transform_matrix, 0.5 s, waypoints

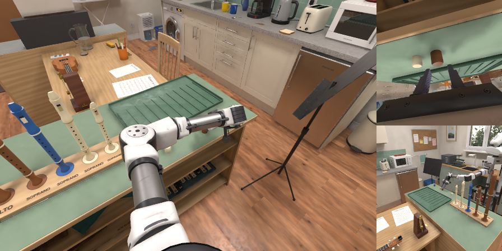R 891 -47 53, 55 43 -72, -62 79 0, 41. Base. Camera 252 4 645, 72 3 -69, 5 -100 0
matrix: -0.563 -0.618 0.548 0.891 -0.441 0.786 0.433 -0.047 -0.698 0.002 -0.716 0.053; gripper: 0.041
base: 0.000 0.000 0.000

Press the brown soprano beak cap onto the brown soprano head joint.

matrix: -0.563 -0.618 0.549 0.892 -0.442 0.786 0.433 -0.048 -0.699 0.001 -0.715 0.019
